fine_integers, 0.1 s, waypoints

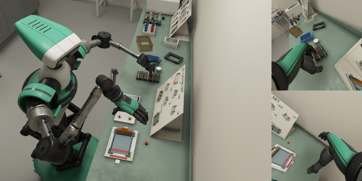R 485 -232 1202, 0 0 -100, 100 0 0, 96, tips 15 -24 116, 21 118 116, 4 119 118, -13 119 114, -28 115 94. L 545 417 916, 26 -4 -96, -10 -100 1, 34, tips 15 -13 124, 15 -81 126, 6 -43 74, -9 -40 66, -21 -39 59. Base. Camera 573 -909 2031, -7 71 -70, 98 16 6
48538,-23186,120164,22196,22211,33,9600,1470,-2361,11573,2094,11814,11650,352,11887,11840,-1288,11903,11428,-2841,11550,9384,54531,41738,91639,30824,-1457,4174,3433,1489,-1266,12406,1503,-8065,12553,626,-4333,7422,-944,-3997,6561,-2144,-3910,5919,0,0,0

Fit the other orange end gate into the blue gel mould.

48509,-23265,120075,22187,22304,94,9600,1462,-2379,11562,2095,11876,11644,357,11889,11835,-1280,11958,11396,-2770,11511,9392,55183,47852,89484,31058,-200,4266,3454,1503,-1270,12408,1504,-8084,12554,628,-4339,7351,-945,-4001,6568,-2129,-3902,5918,13,-4,-9
